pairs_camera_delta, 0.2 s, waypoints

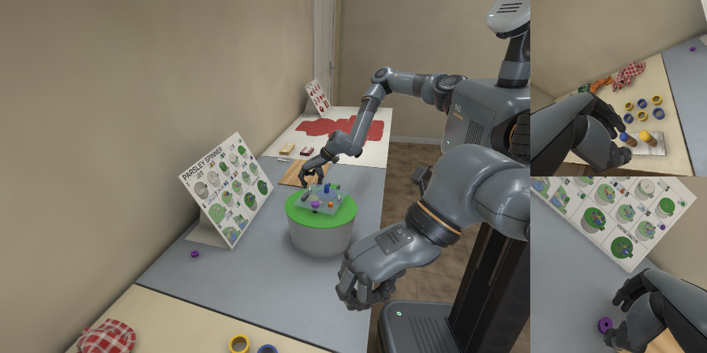R 197 32 1216, 7 88 47, -95 -8 31, 37, tips 17 20 124, 26 73 125, 6 74 125, -13 40 67. L 158 178 436, 8 87 48, 99 -13 7, 23, tips 16 -27 124, 25 -67 125, 6 -67 125, -13 -40 66. Base. Camera 662, -7 -88 -47

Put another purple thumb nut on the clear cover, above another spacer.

R: position x=+2 y=+16 z=+8 rotation rx=-0.5 ry=+0.0 rz=+0.1 grip=-1 thumb thumb_x=+0 thumb_y=+0 thumb_z=+0 index index_x=+0 index_y=+0 index_z=+0 middle middle_x=+0 middle_y=-1 middle_z=+0 ring ring_x=+0 ring_y=+0 ring_z=+0 | L: position x=+0 y=+0 z=+0 thumb thumb_x=+0 thumb_y=+0 thumb_z=+0 index index_x=+0 index_y=+0 index_z=+0 middle middle_x=+0 middle_y=+0 middle_z=+0 ring ring_x=+0 ring_y=+0 ring_z=-1 | base forward=+0 left=+0 turn_left=+0.0
